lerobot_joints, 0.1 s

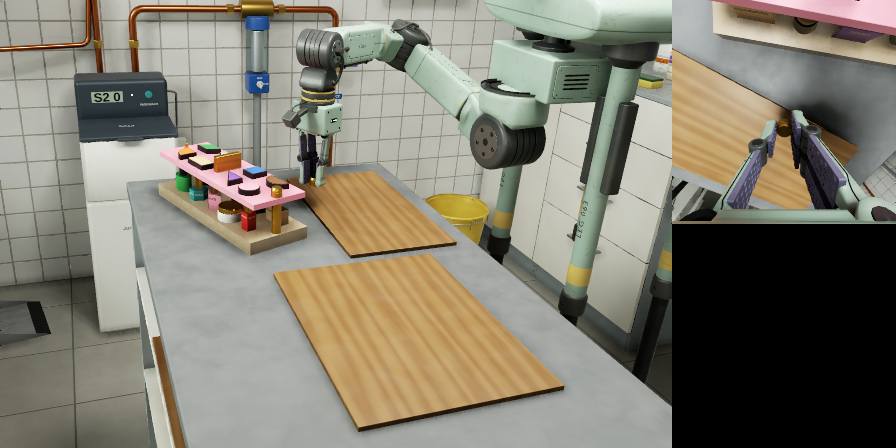R joints 81 108 -73 122 -66 94 15, 588 -102 71, 0 0 -100, 49 -87 0, 18. Torso joints 577. Base. Camera 1000 1110 545, -32 -85 -41, -94 33 5
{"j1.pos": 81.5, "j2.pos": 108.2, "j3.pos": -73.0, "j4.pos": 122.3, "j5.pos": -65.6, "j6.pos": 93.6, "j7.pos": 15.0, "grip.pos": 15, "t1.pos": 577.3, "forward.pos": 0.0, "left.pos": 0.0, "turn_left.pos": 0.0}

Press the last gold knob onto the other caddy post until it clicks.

{"j1.pos": 79.8, "j2.pos": 111.2, "j3.pos": -70.8, "j4.pos": 114.4, "j5.pos": -62.5, "j6.pos": 97.3, "j7.pos": 13.9, "grip.pos": 0, "t1.pos": 577.2, "forward.pos": 0.0, "left.pos": 0.0, "turn_left.pos": 0.0}
